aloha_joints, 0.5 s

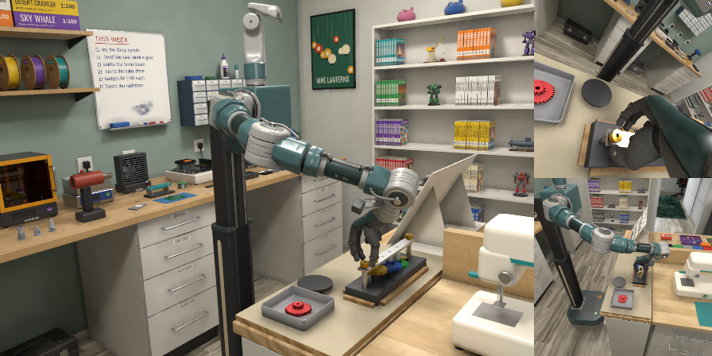R joints 77 35 -96 53 116 -100 -136, 544 -227 122, 0 1 -100, -89 45 1, 31, tips 15 24 124, 24 70 125, 6 70 125, -10 41 66, -22 39 59. Torso joints 837. Base. Camera 990 -1192 550, -59 78 -20, 80 60 -5
[1.350, 0.603, -1.675, 0.924, 2.026, -1.739, -2.371, 0.32, 0.015, 0.024, 0.124, 0.024, 0.070, 0.125, 0.006, 0.070, 0.125, -0.010, 0.041, 0.066, -0.022, 0.039, 0.059, 0.837, 0.000, 0.000, 0.000]

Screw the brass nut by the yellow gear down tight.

[1.358, 0.548, -1.729, 0.885, 1.970, -1.783, -2.536, 0.00, 0.017, 0.047, 0.118, 0.023, 0.055, 0.123, 0.006, 0.056, 0.122, -0.010, 0.041, 0.063, -0.021, 0.040, 0.057, 0.839, 0.000, 0.000, 0.000]
